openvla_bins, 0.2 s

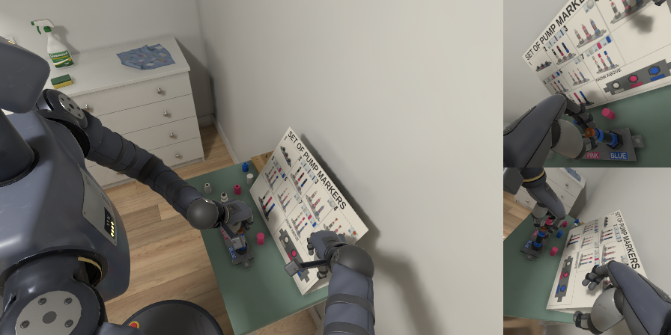R 160 231 772, 3 68 73, -8 -73 68, 45, tips 15 16 124, 23 77 125, 6 77 125, -10 40 66, -22 40 60. L -31 182 930, -1 63 78, -71 54 -45, 10, tips 15 -30 125, 24 -54 125, 7 -56 126, -10 -43 56, -22 -41 51. Camera 929, -3 -68 -73

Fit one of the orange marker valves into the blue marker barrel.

128 128 128 128 128 128 121 128 128 128 128 128 128 128 128 128 128 128 128 128 128 128 128 129 129 128 128 128 0 128 132 129 128 128 128 128 125 130 128 128 128 128 128 128
